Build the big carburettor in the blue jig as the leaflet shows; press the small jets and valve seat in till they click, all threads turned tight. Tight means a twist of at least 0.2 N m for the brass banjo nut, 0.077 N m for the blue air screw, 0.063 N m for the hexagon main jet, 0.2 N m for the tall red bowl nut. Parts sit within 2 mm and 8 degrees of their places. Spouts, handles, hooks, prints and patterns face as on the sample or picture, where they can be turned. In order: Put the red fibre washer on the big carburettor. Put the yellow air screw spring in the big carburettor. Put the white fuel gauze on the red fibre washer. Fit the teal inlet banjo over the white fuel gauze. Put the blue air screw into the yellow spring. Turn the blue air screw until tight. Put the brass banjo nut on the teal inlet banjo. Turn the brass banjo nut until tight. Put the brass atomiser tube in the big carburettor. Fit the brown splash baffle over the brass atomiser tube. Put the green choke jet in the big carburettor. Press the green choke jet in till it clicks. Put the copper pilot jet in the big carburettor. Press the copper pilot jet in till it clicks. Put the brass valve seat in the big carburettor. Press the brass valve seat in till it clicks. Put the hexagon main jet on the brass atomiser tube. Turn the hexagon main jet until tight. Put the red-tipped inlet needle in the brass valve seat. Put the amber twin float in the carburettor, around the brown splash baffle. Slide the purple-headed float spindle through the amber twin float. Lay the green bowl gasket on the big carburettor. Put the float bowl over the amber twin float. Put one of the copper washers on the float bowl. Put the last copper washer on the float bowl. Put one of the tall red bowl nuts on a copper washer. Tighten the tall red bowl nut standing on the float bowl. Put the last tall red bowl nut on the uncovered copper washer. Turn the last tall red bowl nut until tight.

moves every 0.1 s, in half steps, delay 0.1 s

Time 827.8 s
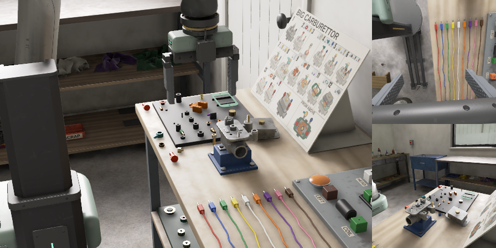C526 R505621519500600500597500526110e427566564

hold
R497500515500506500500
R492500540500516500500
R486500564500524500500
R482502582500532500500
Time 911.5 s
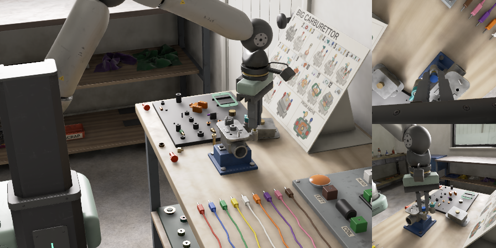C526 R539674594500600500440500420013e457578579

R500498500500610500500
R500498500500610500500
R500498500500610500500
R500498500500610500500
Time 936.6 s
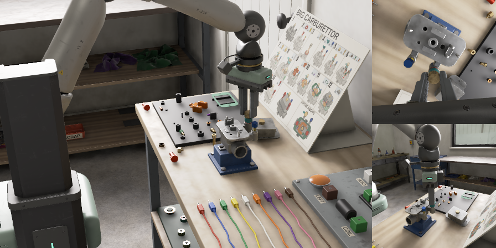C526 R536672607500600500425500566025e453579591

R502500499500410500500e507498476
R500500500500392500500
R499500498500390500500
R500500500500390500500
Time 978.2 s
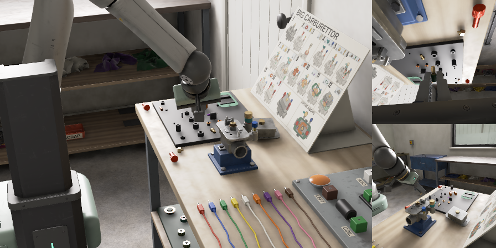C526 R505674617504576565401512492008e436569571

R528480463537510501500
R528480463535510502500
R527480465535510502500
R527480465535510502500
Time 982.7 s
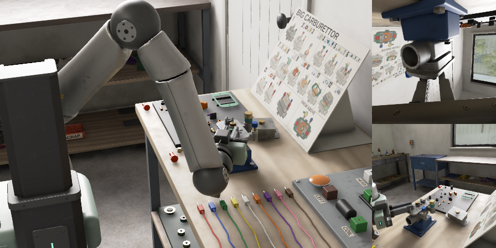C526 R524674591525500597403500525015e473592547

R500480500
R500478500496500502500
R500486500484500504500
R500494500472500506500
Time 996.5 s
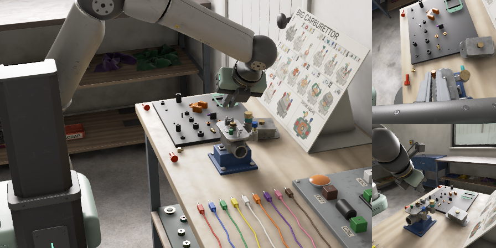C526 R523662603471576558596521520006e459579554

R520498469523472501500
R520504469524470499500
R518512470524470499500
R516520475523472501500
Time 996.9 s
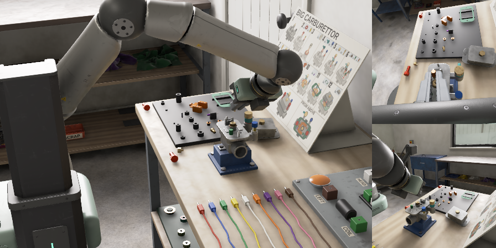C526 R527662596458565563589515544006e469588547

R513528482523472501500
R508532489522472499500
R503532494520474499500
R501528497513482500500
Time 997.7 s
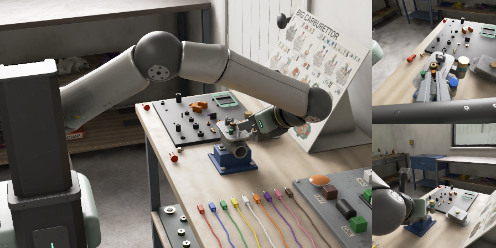C526 R530672591438550561570500571006e485607541

R500506500
R500510500
R500508500
R500506500
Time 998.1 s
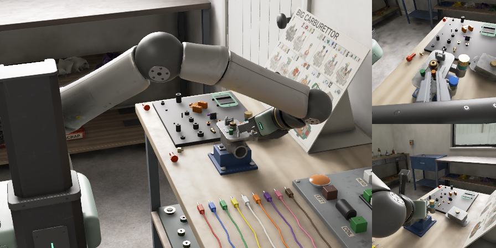C526 R530673591438550561570500571006e485607541

R500504500
R500504500
R500504500
hold
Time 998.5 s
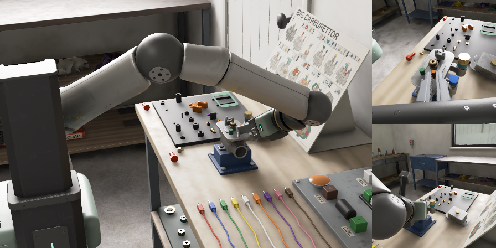C526 R530674591438550561570500571006e485608541

R500502500
hold
R500500500
hold
R500498500502500499510
R500498500502500499506
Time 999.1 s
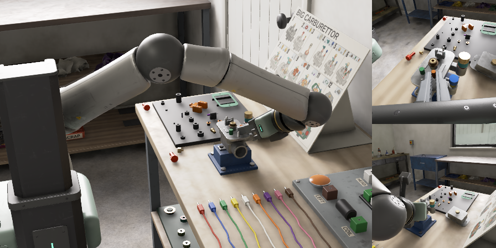C526 R530675591438550561570500571008e485608541

R500498500500500500500
hold
hold
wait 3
R500494500
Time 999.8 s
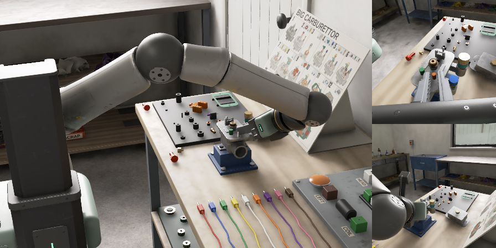C526 R530674591438550561570500571012e485608541

R500486500
R500482500
R500484500496500497500
R500490500489500488500
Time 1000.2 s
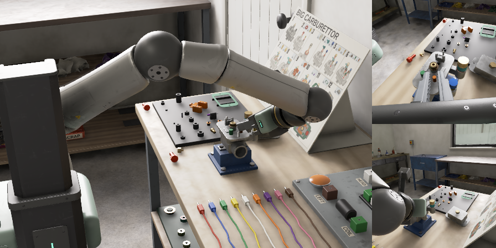C526 R530672591438550561570500571012e485607541

R498496501480500479500
R498500501475500475500
R500500500474500473500e463452520
R500502500473500474500
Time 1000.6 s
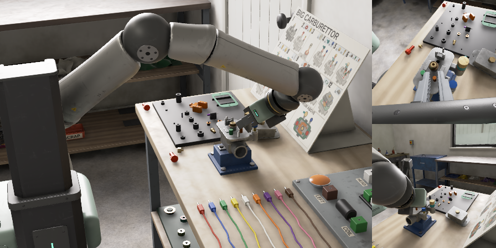C526 R530671592448568552570500571012e479599545

R500502500473500474500
R499502503474500473500
R500500500474500473500
R500500500474500473500
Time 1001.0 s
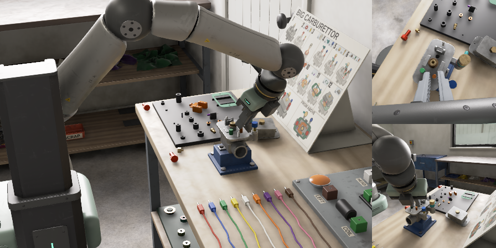C526 R530671592464586537570500571012e471589551

R501502502474500473500
R498502501475500475500
R500502500473500476500
R500500500473500474500
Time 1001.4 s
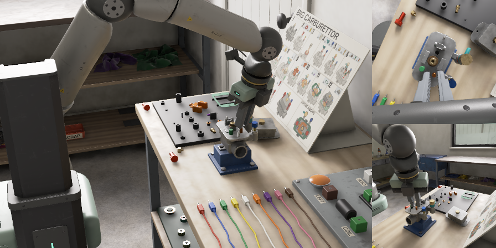C526 R530672592482596519570500571012e461581558

R498500501475500475487
R500504500481500481500
R500506500488500486500
R500504500494500492500
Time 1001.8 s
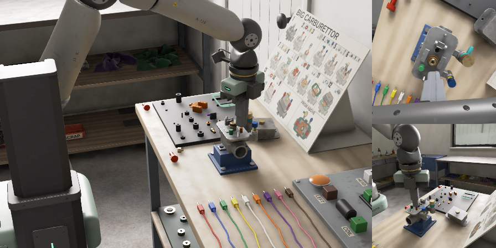C526 R530672592498600502570500571000e454576564

hold
R502504499
R502508499
R500508500
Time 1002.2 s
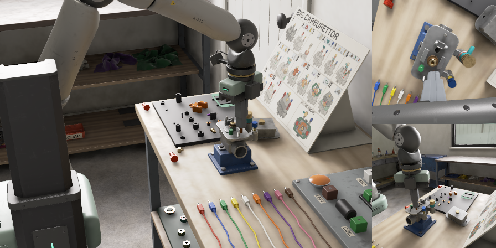C526 R530673592500600500570499571000e453575565

R500508500
R500510500
R500514500
R500516500
R500520500
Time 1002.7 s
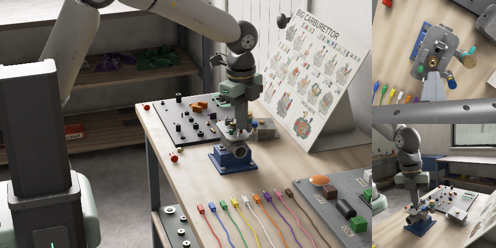C526 R530674592501600501570499571000e453575565

R500524500
R500528500
R500530500
R500532500
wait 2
R500522500
R500512500
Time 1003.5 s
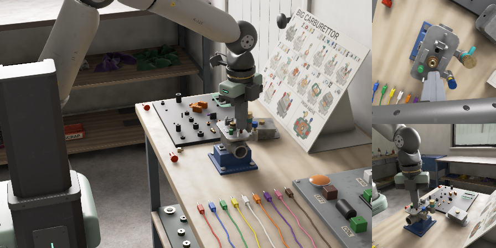C526 R530674592501600501570499571000e453575565

R500494500
R497476506497502499500
R487468534489506492500
R475476568479512486500
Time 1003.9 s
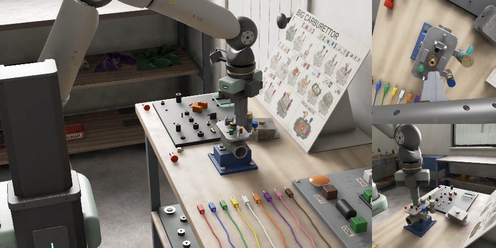C526 R529671593501600499571500570000e452575566

R469488587473516483500
R465498589472518481526e493500551
R466504590474518480500e505508552
R466508590474518480500
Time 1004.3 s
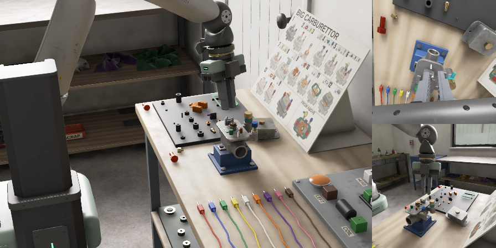C526 R522668612513597478579503561025e448573576

R469522587472518481500
R471538581473518483500
R477560564475516482500
R482574543475516482500
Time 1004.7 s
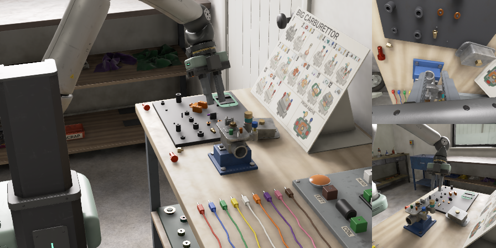C526 R516675630522587457587503549026e452579591

R490570524478514484500
R497558511483510489500
R499542503489506492500
R498530501495504496500
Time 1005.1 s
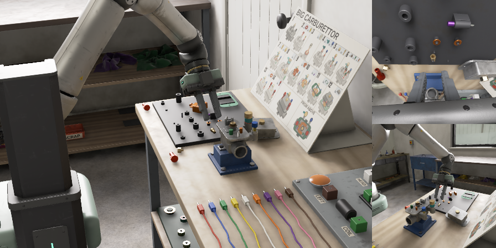C526 R514689635526577442591501541026e459589607

R499516498e511508503
hold
hold
hold
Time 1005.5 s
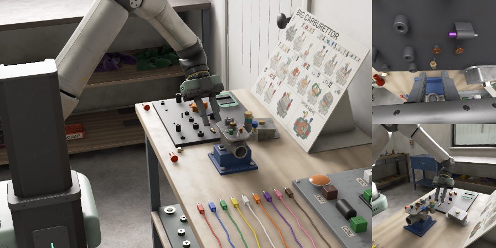C526 R514692635526576440592500540026e461591609

R500512500
R500522500
R500522500
R500514500
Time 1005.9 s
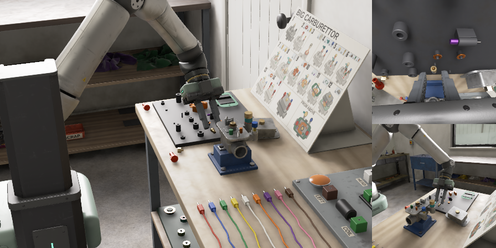C526 R514695635526576440592500540026e462592610

R501508502
R501506502
R500504500
hold
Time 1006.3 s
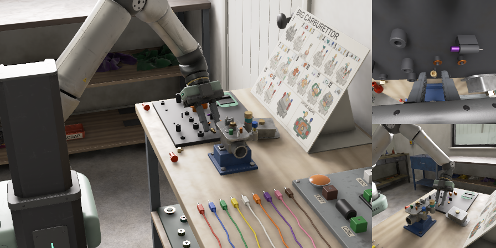C526 R514696635526576441592500540026e462594611

hold
R500500500500500500496
hold
hold
R500500500500500500496
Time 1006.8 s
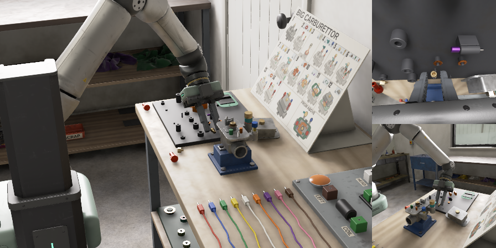C526 R514696635526576441592500540022e462594611

hold
R500500500500500500496
hold
R500500500500500500496
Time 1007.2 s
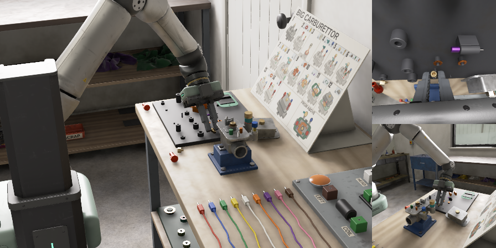C526 R514696635526576441592500540014e462594611

hold
R500500500500500500497
hold
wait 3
Re510504493
